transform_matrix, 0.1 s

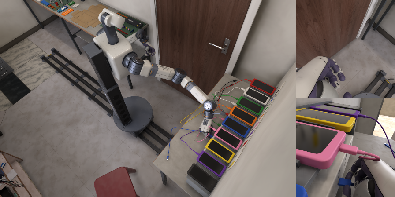R 222 -828 821, 2 -51 -86, -98 -18 8, 1, tips 15 39 104, 17 64 109, 6 45 63, -10 43 56, -22 42 51. L 364 64 842, -51 -44 -74, -86 21 46, 14, tips 17 -26 106, 17 -67 108, 7 -43 74, -10 -40 66, -21 -39 60. Base. Camera -317 -1032 2104, 26 48 -84, 79 -60 -10
right matrix: 0.193 -0.981 0.021 0.222 -0.840 -0.177 -0.512 -0.828 0.506 0.082 -0.859 0.821; gripper: 0.001; thumb: 0.015 0.039 0.104; index: 0.017 0.064 0.109; middle: 0.006 0.045 0.063; ring: -0.010 0.043 0.056; little: -0.022 0.042 0.051
left matrix: 0.050 -0.861 -0.506 0.364 -0.873 0.208 -0.441 0.064 0.485 0.464 -0.742 0.842; gripper: 0.014; thumb: 0.017 -0.026 0.106; index: 0.017 -0.067 0.108; middle: 0.007 -0.043 0.074; ring: -0.010 -0.040 0.066; little: -0.021 -0.039 0.060
base: 0.000 0.000 0.000

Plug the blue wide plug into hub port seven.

right matrix: 0.204 -0.979 0.023 0.228 -0.839 -0.187 -0.511 -0.833 0.504 0.085 -0.859 0.820; gripper: 0.000; thumb: 0.021 0.063 0.085; index: 0.026 0.030 0.084; little: -0.021 0.042 0.051
left matrix: 0.051 -0.861 -0.507 0.365 -0.874 0.207 -0.440 0.063 0.484 0.465 -0.742 0.841; gripper: 0.015; thumb: 0.017 -0.026 0.107; middle: 0.007 -0.043 0.075; little: -0.021 -0.039 0.059
